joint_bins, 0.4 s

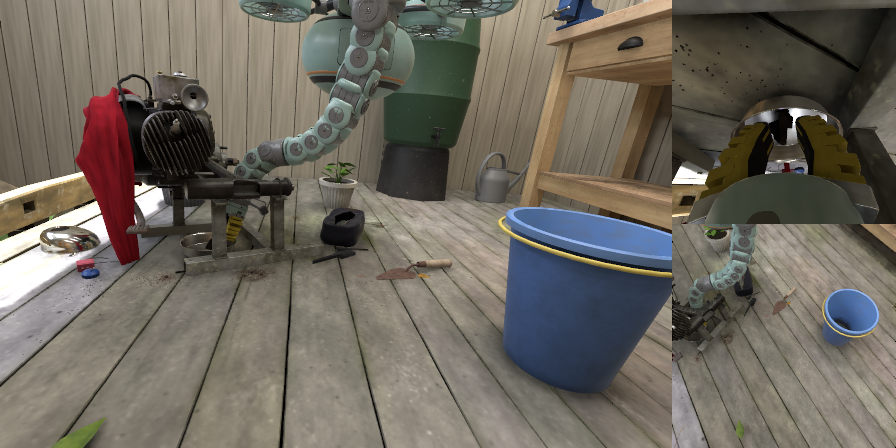R joints 117 6 -2 14 16 -22 -66, 172 -358 55, 20 -32 -93, 83 56 -1, 28. Torso joints 14. Camera 1155 -158 403, -95 12 -29, 9 99 9

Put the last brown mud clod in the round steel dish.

131 126 132 133 145 123 95 77 128
